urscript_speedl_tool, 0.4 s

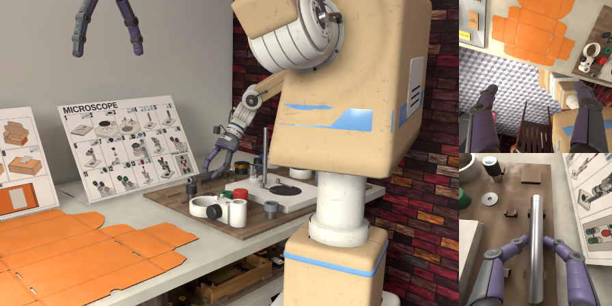R -56 418 1411, -47 77 -44, -69 0 73, 21, tips 0 -18 147, 0 19 147. L -207 13 805, 0 100 0, 48 0 88, 126, tips 0 75 146, 0 -74 147. Base. Camera 452, 0 24 97, 100 -1 0

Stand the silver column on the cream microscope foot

speedl(in_tool([0.003, 0.001, -0.005, 0.00, 0.00, 0.00]), a=5) # right
rq_move(249) # right
set_thumb([0.000, 0.043, -0.027]) # right
set_index([0.000, -0.060, -0.041]) # right
speedl(in_tool([0.000, 0.000, 0.000, 0.00, 0.00, 0.00]), a=5) # left
rq_move(0) # left
set_thumb([0.000, 0.000, 0.000]) # left
set_index([0.000, 0.000, 0.000]) # left
set_base([0.000, 0.000, 0.000])
